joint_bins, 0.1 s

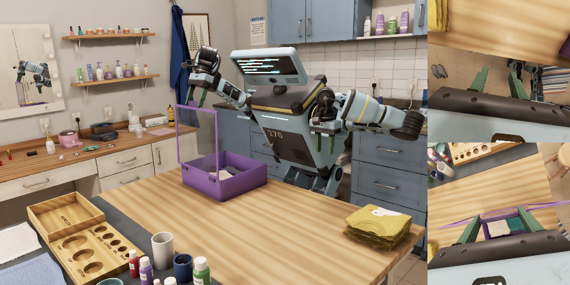R joints 153 8 -85 60 -87 98 -127, 609 -43 404, 43 0 -90, 0 -100 0, 80. L joints 139 89 -77 140 115 -110 55, 288 366 202, 1 1 -100, 0 -100 -1, 45. Torso joints 366. Base. Camera 1379 1113 619, -57 -77 -27, -79 61 -7

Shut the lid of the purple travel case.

128 131 129 136 130 130 133 162 128 128 128 128 128 128 128 104 128 128 128 128
